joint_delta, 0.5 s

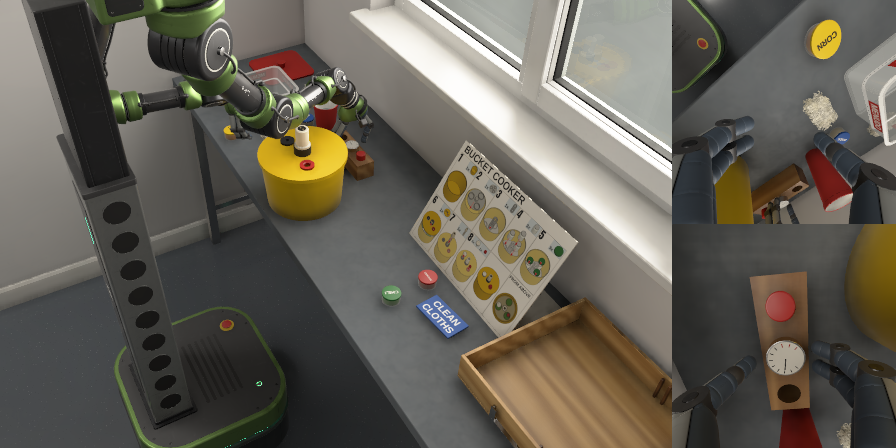R joints -35 32 47 -29 -50 -131, 613 101 877, 0 0 -100, -100 1 0, 59, tips 0 -39 145, 12 38 146, -12 38 146. L joints -3 -35 121 -48 -47 -105, 359 279 917, 34 7 -94, 64 71 28, 65, tips 0 41 145, 12 -40 147, -12 -40 147. Torso joints 754. Base. Camera -252 -1405 2152, 35 65 -68, 88 -48 -1

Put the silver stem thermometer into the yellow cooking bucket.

R500500493496506505495t500504500i500496500m500496500 L500500500500500500501t500500500i500500500m500500500 B500500500
